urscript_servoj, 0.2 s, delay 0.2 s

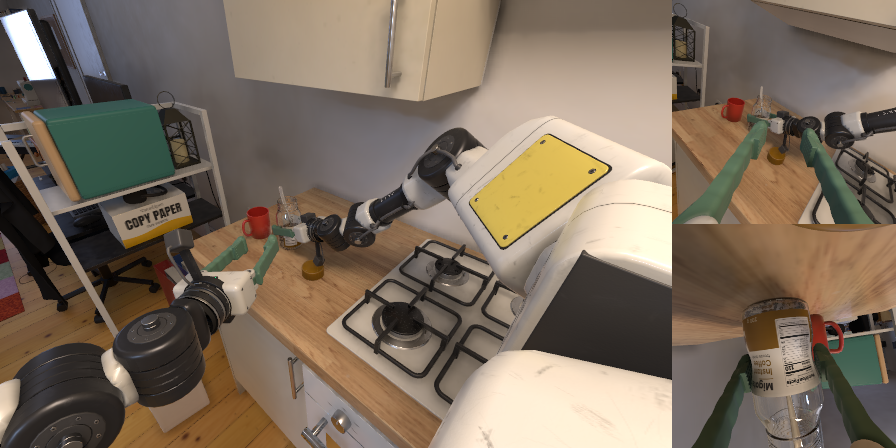R joints -61 131 34 70 17 -25 -58, 833 -582 65, 93 -13 -35, 14 99 0, 77. L joints 108 0 -100 95 6 -39 -86, 575 -302 255, 53 -83 -14, -82 -55 15, 45. Torso joints 476. Camera 170 -67 577, 57 -64 -52, -75 -67 0
servoj([-1.0686, 2.2883, 0.5994, 1.2252, 0.3043, -0.4412, -1.0045]) # right
rq_move(97) # right
servoj([1.8831, -0.0047, -1.7469, 1.6656, 0.1058, -0.6783, -1.5064]) # left
rq_move(162) # left
set_torso([0.476])

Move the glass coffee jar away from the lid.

servoj([-1.0678, 2.2881, 0.5968, 1.2295, 0.3031, -0.4454, -1.0085]) # right
rq_move(16) # right
